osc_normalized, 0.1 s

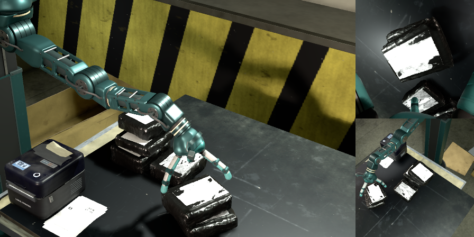R 805 34 986, 26 0 -97, -95 -20 -26, 148, tips 0 -109 135, 94 54 137, -94 54 138. Camera 1447 -1010 1909, -49 71 -51, 81 58 4

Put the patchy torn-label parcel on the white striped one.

[-0.011, 0.021, -0.004, -0.008, -0.005, 0.021, -1.00, 0.000, 0.000, 0.000, 0.000, 0.000, 0.000, 0.000, 0.000, 0.000]
